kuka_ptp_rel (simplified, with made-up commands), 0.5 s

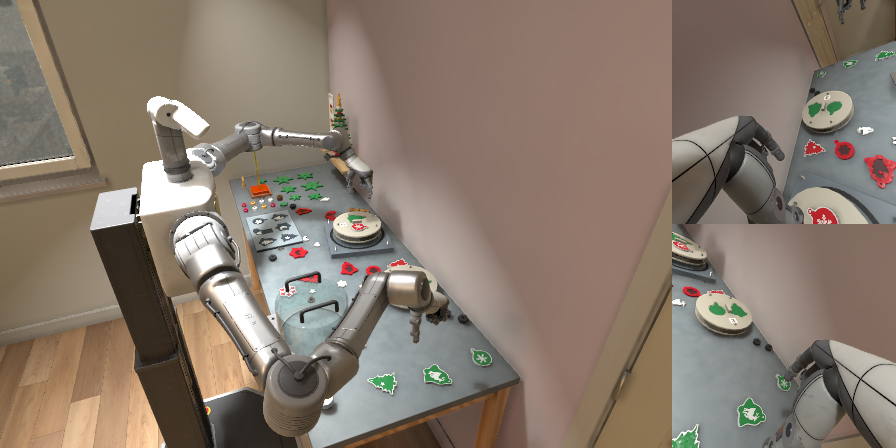R joints 21 77 -27 123 63 -55 24, 575 -372 1034, 0 -1 -100, 91 42 0, 52, tips 11 4 134, 17 98 136, 7 47 80, -11 43 71. L joints 57 70 -54 98 95 -54 -16, 686 330 1066, 0 -1 -100, -62 78 0, 43, tips 12 -10 134, 16 -92 135, 7 -47 80, -11 -43 71. Torso joints 817. Base. Camera 110 -1056 1845, 27 81 -52, 94 -34 -3

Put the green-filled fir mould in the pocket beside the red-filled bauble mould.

R: PTP_REL {A1 0.74, A2 -0.51, A3 -0.42, A4 0.24, A5 -0.59, A6 -0.89, A7 0.60}
R: GRIP(52.1)
L: PTP_REL {A1 -0.30, A2 -0.02, A3 0.21, A4 -0.85, A5 0.76, A6 0.02, A7 -1.16}
L: GRIP(43.1)
SET_base({forward -21.0, left -126.6, turn_left -0.30})
